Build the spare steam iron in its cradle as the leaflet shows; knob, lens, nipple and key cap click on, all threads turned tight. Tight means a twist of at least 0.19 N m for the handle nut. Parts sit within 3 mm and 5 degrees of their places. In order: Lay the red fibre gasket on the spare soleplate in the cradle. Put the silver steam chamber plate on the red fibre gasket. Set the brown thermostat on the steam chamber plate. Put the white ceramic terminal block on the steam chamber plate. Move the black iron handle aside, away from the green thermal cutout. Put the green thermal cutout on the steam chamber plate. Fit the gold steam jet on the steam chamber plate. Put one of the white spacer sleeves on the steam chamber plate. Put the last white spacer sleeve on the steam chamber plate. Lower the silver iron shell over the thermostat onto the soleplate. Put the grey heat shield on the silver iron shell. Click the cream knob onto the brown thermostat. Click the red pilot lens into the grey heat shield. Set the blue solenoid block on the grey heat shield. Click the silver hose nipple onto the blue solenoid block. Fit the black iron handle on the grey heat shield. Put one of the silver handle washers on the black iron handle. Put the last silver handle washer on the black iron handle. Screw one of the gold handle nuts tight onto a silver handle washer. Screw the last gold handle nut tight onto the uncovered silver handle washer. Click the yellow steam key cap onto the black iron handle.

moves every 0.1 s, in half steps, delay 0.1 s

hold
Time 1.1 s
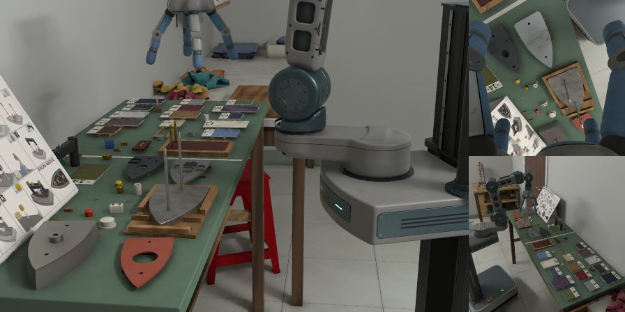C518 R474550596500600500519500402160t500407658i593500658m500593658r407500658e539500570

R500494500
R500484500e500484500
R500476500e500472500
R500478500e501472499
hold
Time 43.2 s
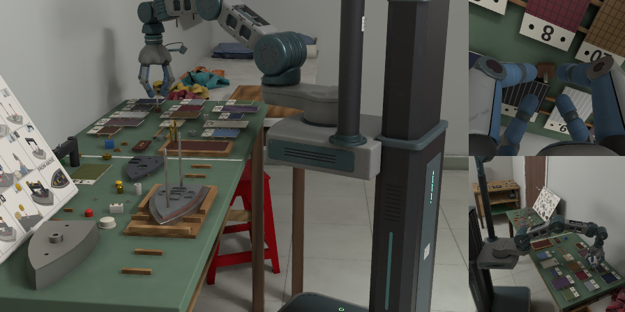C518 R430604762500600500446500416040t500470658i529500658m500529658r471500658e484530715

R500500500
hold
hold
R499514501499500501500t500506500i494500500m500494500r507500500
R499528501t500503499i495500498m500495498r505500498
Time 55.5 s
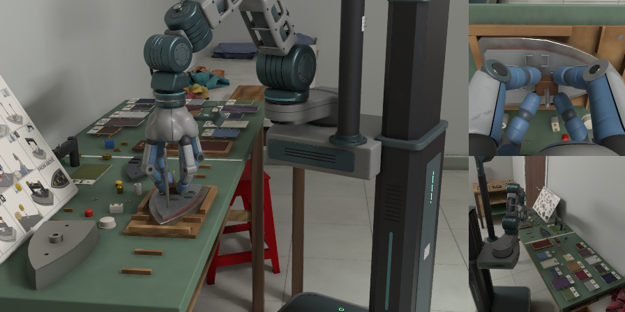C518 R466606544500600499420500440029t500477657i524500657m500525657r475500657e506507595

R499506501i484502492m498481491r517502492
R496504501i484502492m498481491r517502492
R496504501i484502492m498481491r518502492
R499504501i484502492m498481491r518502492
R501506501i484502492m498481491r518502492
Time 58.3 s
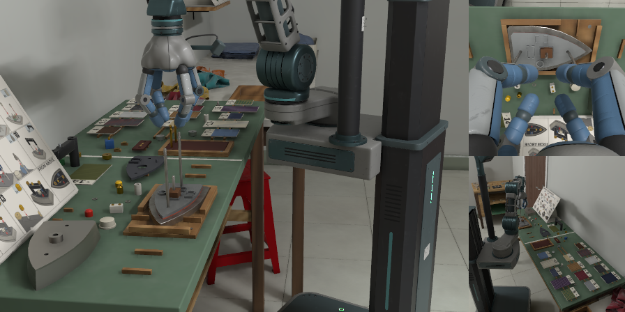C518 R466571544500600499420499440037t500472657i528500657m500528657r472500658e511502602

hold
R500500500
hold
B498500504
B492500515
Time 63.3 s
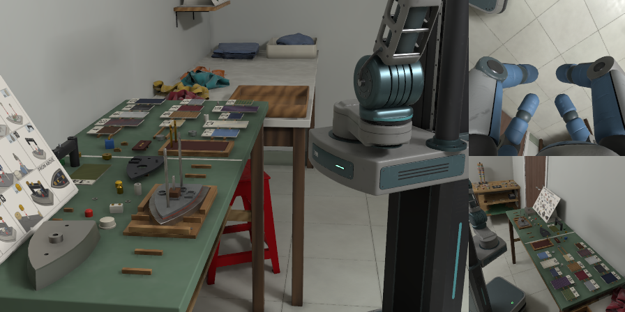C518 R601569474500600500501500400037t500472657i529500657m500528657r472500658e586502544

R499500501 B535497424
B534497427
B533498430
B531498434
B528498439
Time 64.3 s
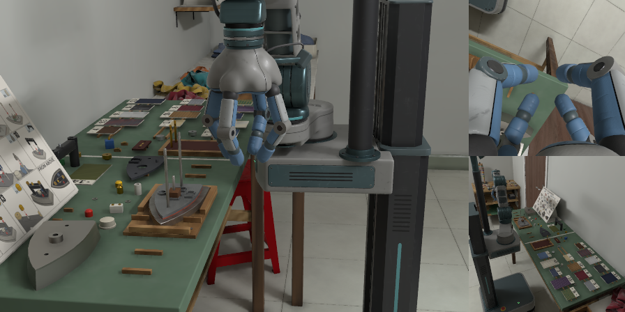C518 R500569479500600499454500411037t500472657i529500657m500528657r472500658e517502550

R506500500 B505499489
hold
hold
hold
R500500500
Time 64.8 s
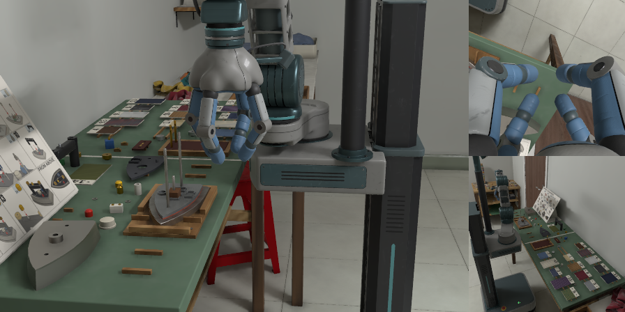C518 R495569481500600499451500413037t500472657i529500657m500528657r472500658e513502551

hold
hold
hold
hold
hold
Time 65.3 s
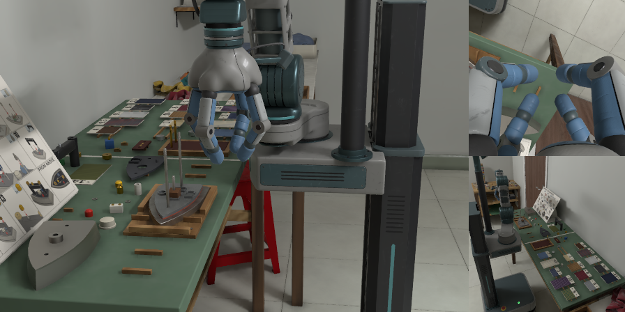C518 R495570481500600500451500413037t500472657i529500657m500528657r472500658e512502551

hold
R487504512t500501499i497500499m500497499r505500498 B500500500
R469508525500502500500t500506498i490500497m500490497r511500496
R445514541500506500500t500502500i496500499m500496499r505500498
R429520553500508500500t500506498i490500496m500490496r510500496
R413524565500508500500t500497502i504500502m500504502r494500502
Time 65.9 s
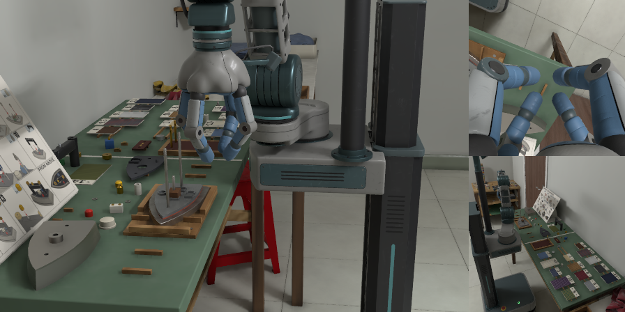C518 R488571486500600500449500414028t500476656i523500655m500522656r479500655e510501555

R404526573500508500500m500505502
R400528574500508500500t500496502
R400528574500508500500
R401530575500508500500
R405534580501510501500
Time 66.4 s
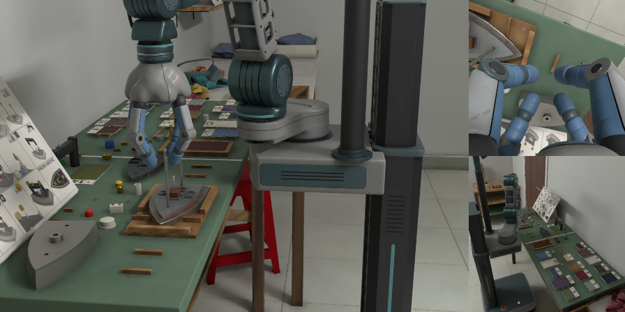C518 R463579504500600499443500418034t500473658i526500657m500526657r474500657e500499566

R418542585501510501500
R429550588500510500500
R438558593500510500500
R450562594501510501500
R463560584501508501500
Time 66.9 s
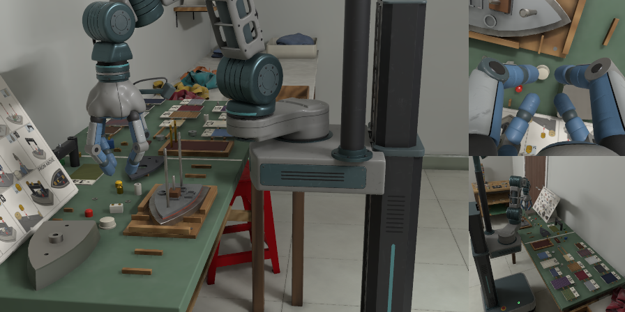C518 R442591527500600499436500423034t500473658i526500657m500526657r474500657e490499575

R474552572500508500500
R483538553
R491526535
R498512515501502501500
hold
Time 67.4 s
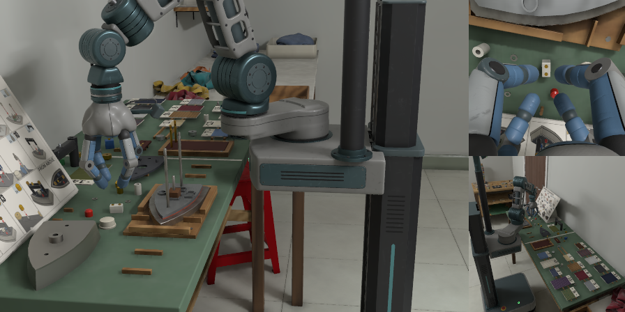C518 R436603544500600500432500427034t500473658i526500657m500526657r474500657e484499581

hold
R500500500
hold
R499506499
R500518494
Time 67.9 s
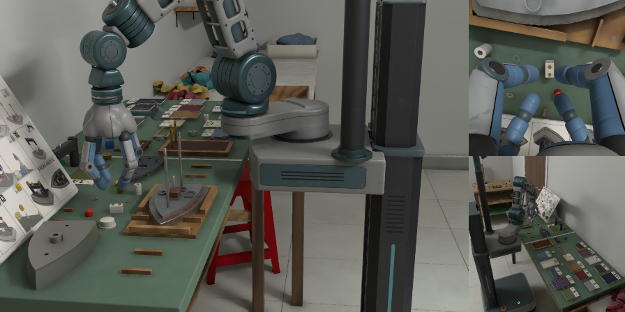C518 R435604545500600500431500427034t500473658i526500657m500526657r474500657e484499581

R500530494
R502540496
R501540499
R500534500
R500524500
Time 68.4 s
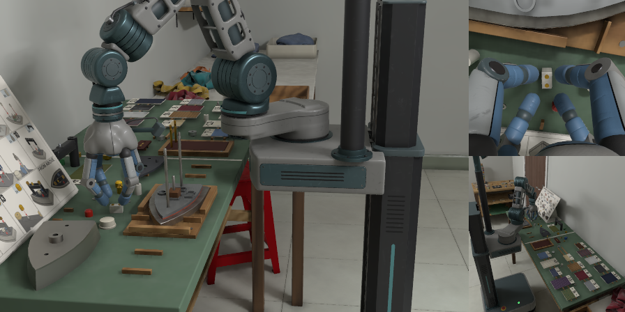C518 R436613544500600500432500427034t500473658i526500657m500526657r474500657e480501577

R501518501
R501512501
hold
hold
hold
Rt500505500i495500500m500496500r504500500
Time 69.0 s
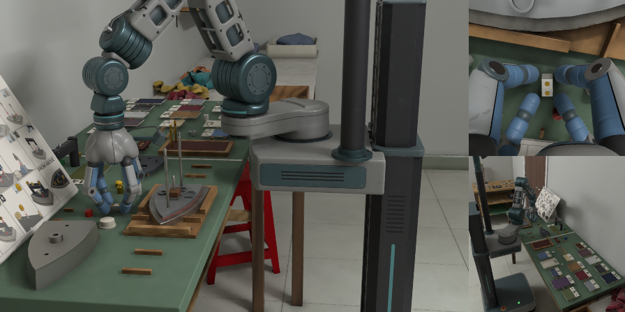C518 R436616544500600500431500427034t500473658i526500657m500526657r474500657e478503576

hold
Rt500506500i495500500m500496500r504500500
Rt500506500i495500500m500496500r504500500
Rt500506500i495500500m500496500r504500500
Rt500500499i500500499m500498500r504500500
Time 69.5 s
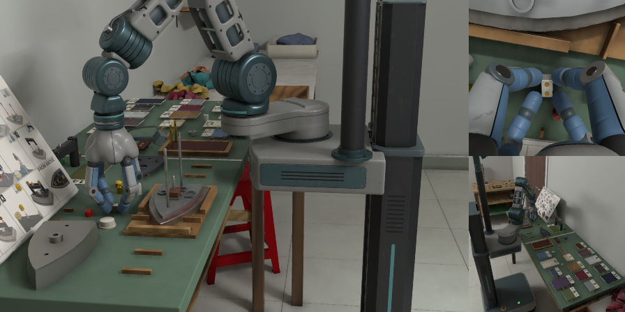C518 R436616544500600500431500427023t500480658i521500658m500522658r478500657e478503576

Rt500504498i496500498m500496498r503500499
Rt500508496i490500495m500491495r508500496
Rt500511495i484500493m500485493r513500493
Rt500511495i484500493m500485493r514500493
R500494500
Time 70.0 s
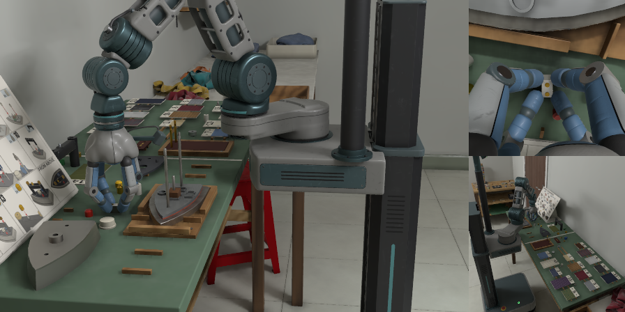C518 R436616544500600500431500427020t500481657i520500657m500520657r480500657e478503576

R500482500
R500466500i485500492
R503448500
R514428504500502500500e544480522
R531412507500508500500e563476532
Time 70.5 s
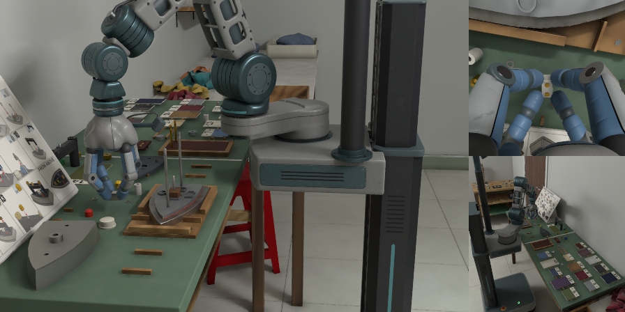C518 R436608544500600500431500427020t500481657i520500657m500520657r481500657e482501578

R549404513500512500500e577478541
R564404518500512500500
R577412522500510497500
R586424527500510497500
R582442528501510499500
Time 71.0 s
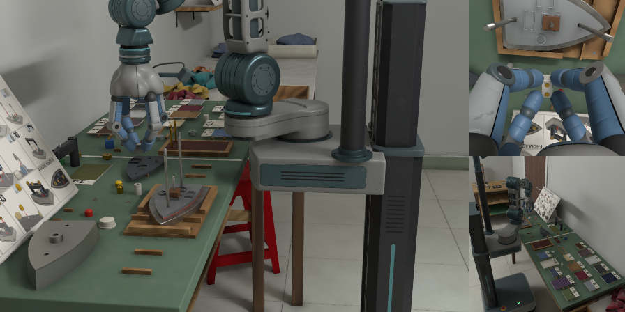C518 R452583548499600499425499434020t500481657i520500657m500520657r481500657e503496590

R574460528501510499500
R557478521502508496500
R540490518502506496500
R523496511
R510498505501502499500
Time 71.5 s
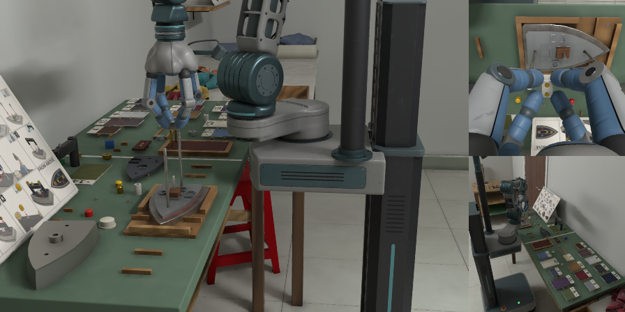C518 R467575554499600499420499440020t500481657i520500657m500520657r481500657e520498602

hold
hold
R499518499
R497536497500498500500
R499558499
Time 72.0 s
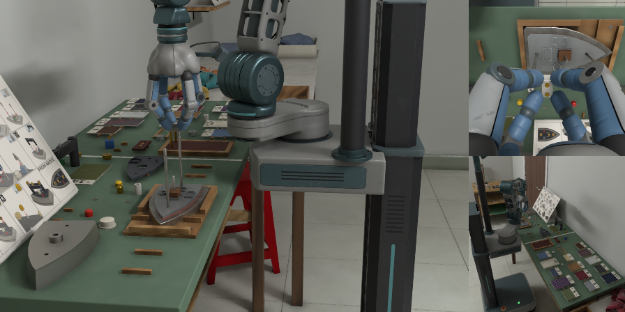C518 R468579554500600500420500440020t500481657i520500657m500520657r481500657e520498601

R500572500
R503578500500500500500
R501578499
R501572499
R500562500m501486493e478494466
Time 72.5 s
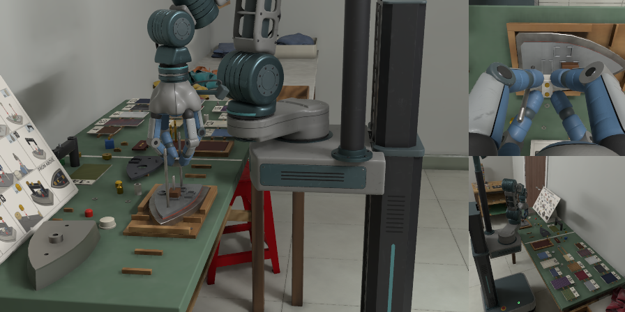C518 R468597554500600500420501439020t500481657i520500657m500520657r481500657e514496597

R499546499m501486493e501496448
R500530500m501486493e522498440
R504514502m501486493e522498462
Rm501486493
Rm502486493
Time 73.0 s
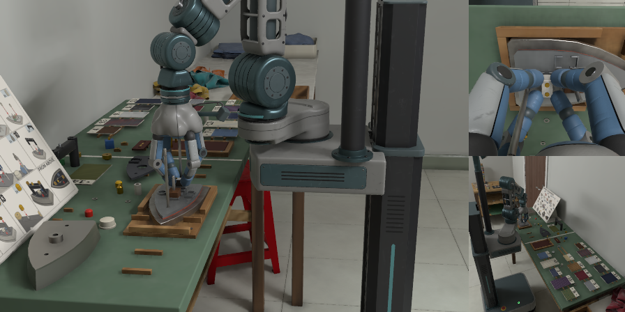C518 R468606554500600500420500439020t500481657i520500657m500520657r481500657e514496585

Rm502486493
Rm502486493
R500500500m502486493
R500502500m502486493
R500504500501500501500m502486493
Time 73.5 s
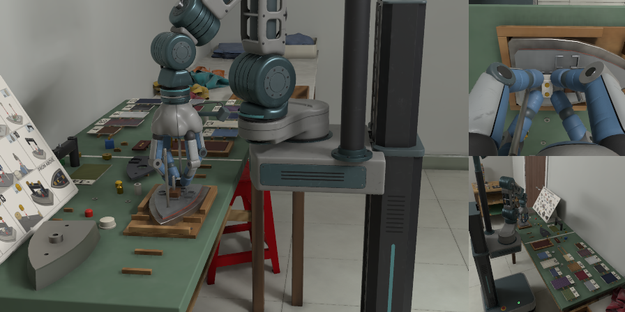C518 R468606554500600500420500439020t500481657i520500657m500520657r481500657e514495585

R499506501m502486493
Rm502486493
R497504500m502486493
R497504500m502486494
R497506500m502486494
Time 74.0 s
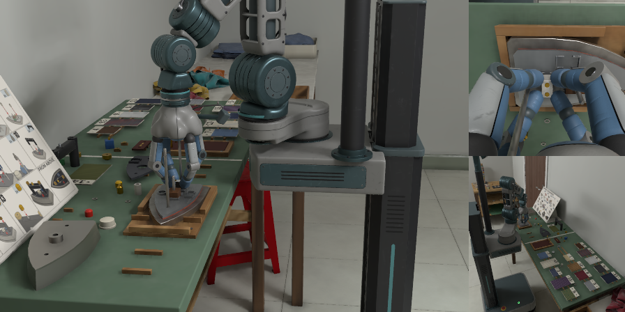C518 R468608554499600501420500439020t500481657i520500657m500520657r481500657e513495584

Ri485499493m502486494r513499493
R501502501i485499493m502486493r513499493
Ri485499493m502486493r513499493
Ri485499493m502486493r513499493
Rm502486493r513499493
Ri485499492m502486493r513499493
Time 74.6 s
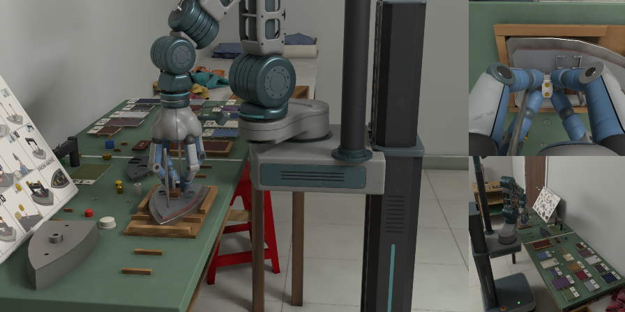C518 R467608554500600501420500439020t500481657i520500657m500520657r481500656e513495584

Rt500507497i488499494m502489495r510499495
Rt500502499i496500498m501496498r503500498
Rt500499500i501500500m500501500r499500500
Rt500497500i503500500m500503500r497500500
Rt500496500i504500500m500504500r496500500
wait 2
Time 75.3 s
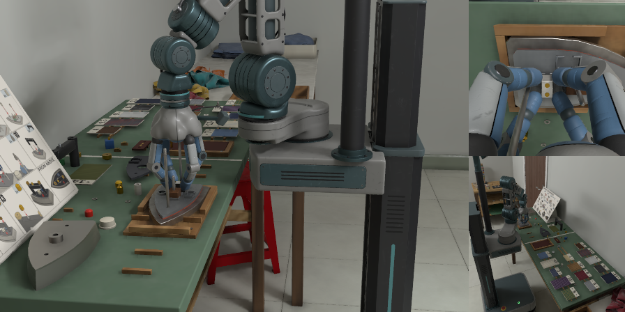C518 R467608554500600501420500439026t500478657i523500657m500523657r477500657e513495584

Rt500498500r501500500
R500498500r501500500
R500486500
R500470500
R500446500r499500501
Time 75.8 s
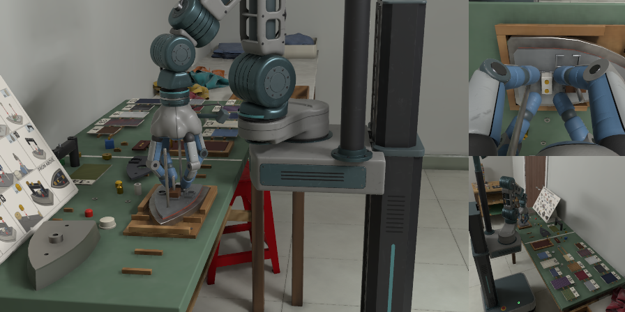C518 R467606554500600501420500439031t500475658i525500657m500525657r477500657e513495584

R499426501i501500500
R499408501r498500501
R499398501r499500500
R493410507
R482430513
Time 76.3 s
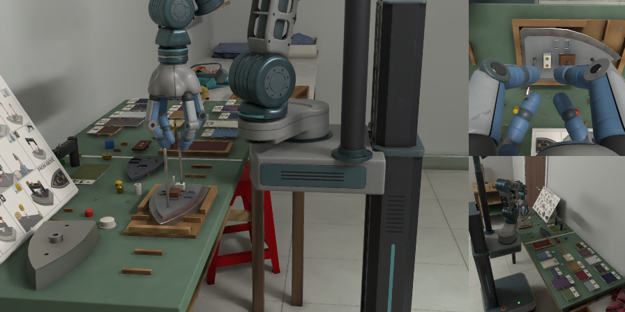C518 R467584554499600500421499439031t500475658i525500657m500525657r475500657e524497592

R460456528e488498495
R438478542
R418500555
R403516566
R397526571500502500500
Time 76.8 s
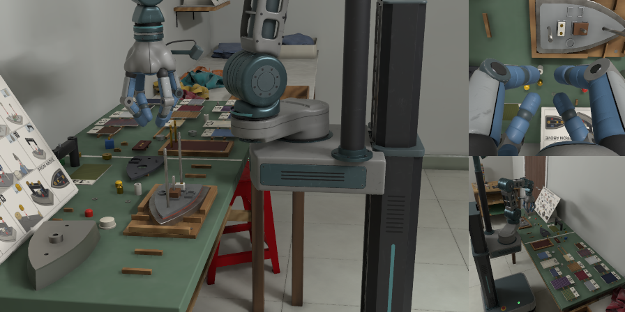C518 R450578566500600500420500439031t500475658i525500657m500525657r475500657e515496592

R397528571
R396528572
R396528572
R397528574
R397526574
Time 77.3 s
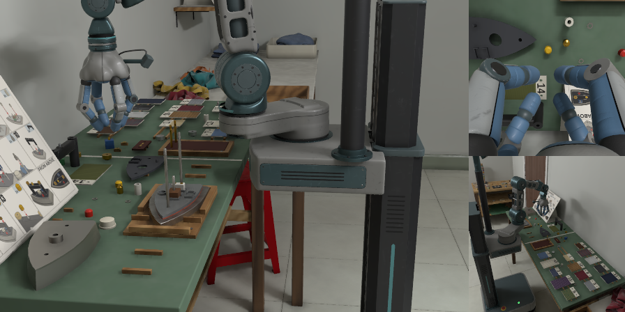C518 R425584584501600500420501440031t500475658i525500657m500525657r475500657e495496594

R398526572499500501500
R400526571
R410524565
R425520554
R447514540
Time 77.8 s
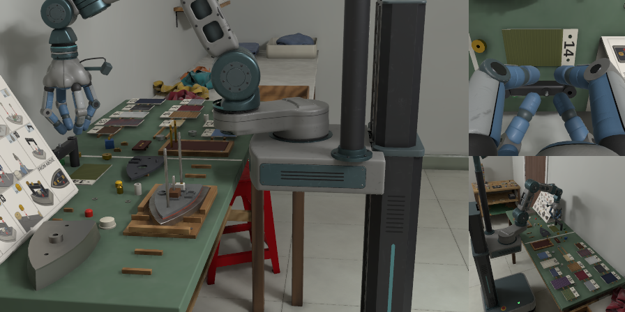C518 R400591602501600499420501440031t500475658i525500657m500525657r475500657e469502603

R465510526
R481504512500502503500
hold
hold
hold
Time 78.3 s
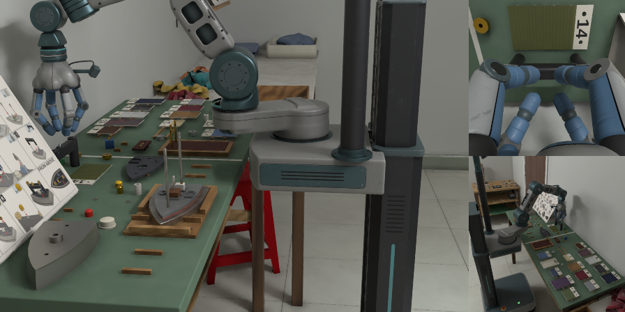C518 R393593607500600499420500441031t500475658i525500657m500525657r475500657e462506606

R500510500t500490500i509500500m500510500r490500500
R500520497501500501500
R500526497i508500500
R499526496501498501500
R500526500
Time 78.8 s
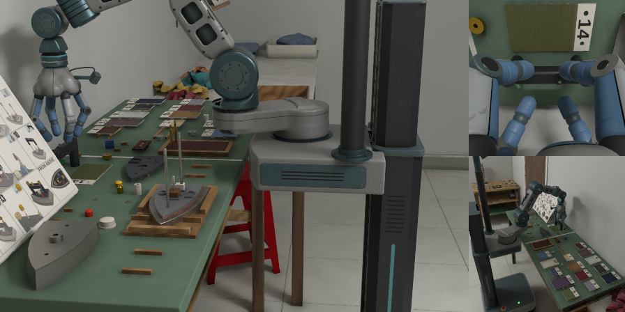C518 R393597607499600500420499441050t500465658i534500657m500534657r466500657e461506606

R500526500
R500524500
R500522500
R500518500
R500516500
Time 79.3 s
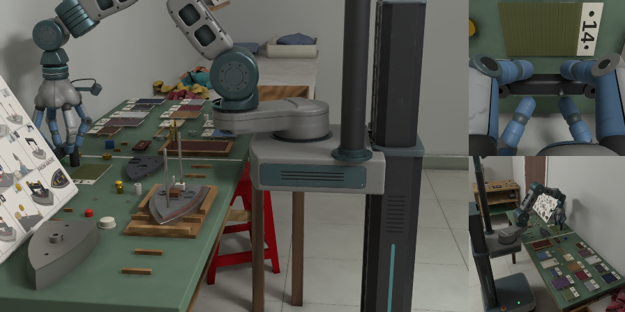C518 R393603606499600500420499440051t500465658i535500658m500535657r465500657e459508606

hold
hold
hold
hold
Rt500505500i495500500m500495500r505500500
hold
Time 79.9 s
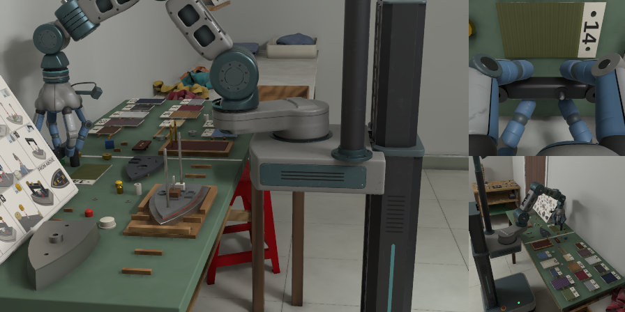C518 R393605606499600500420499440051t500465658i535500658m500535657r465500657e458508606

Rt500505500i495500500
Rt500505500i495500500m500495500r505500500
Rt500505500i495500500m500496500r505500500
Rt500505500i495500500m500495500r505500500
Rt500501500i499500500m500499500r501500500
Rt500506497i491500496m500491496r509500496
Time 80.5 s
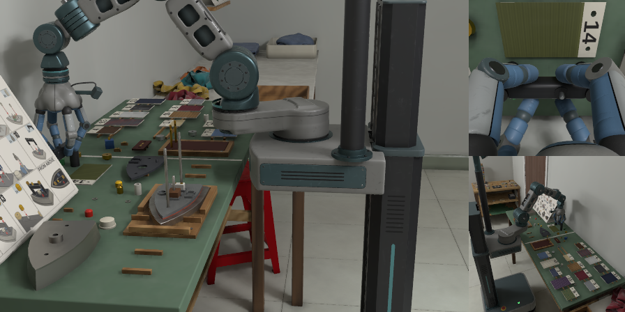C518 R393605606499600500420499440037t500473658i527500658m500529658r472500658e458508606

Rt500511494i483500492m500483492r517500492
Rt500515493i479500489m500478489r522500489
R500498500t500513494i480500490m500479490r521500490
R500488500i481500491m500480491
R500476500
R500464503
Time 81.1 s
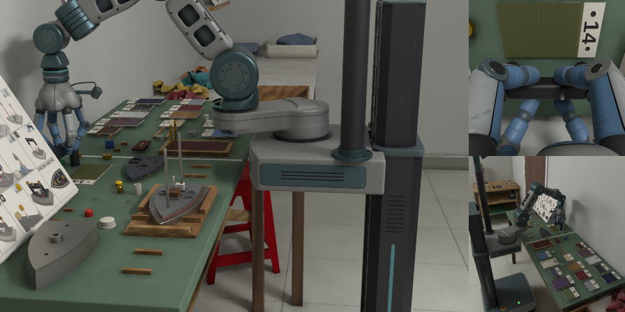C518 R393604606499600500420499440032t500475657i525500657m500526657r474500657e459508606

R504456507
R510454526
R519460548
R529470574e527486524
R538478593
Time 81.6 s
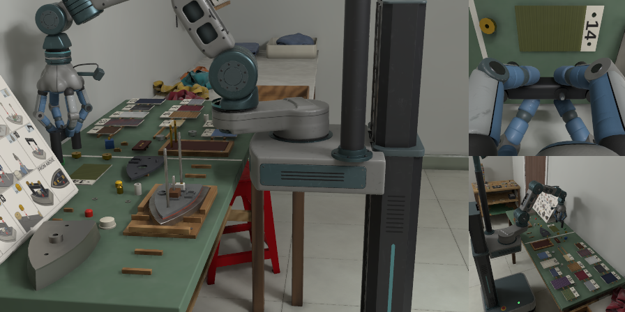C518 R395594612499600500420499440032t500475657i525500657m500526657r474500657e464504608

R543482604
R545484613
R546488612
R548490607
R548492610
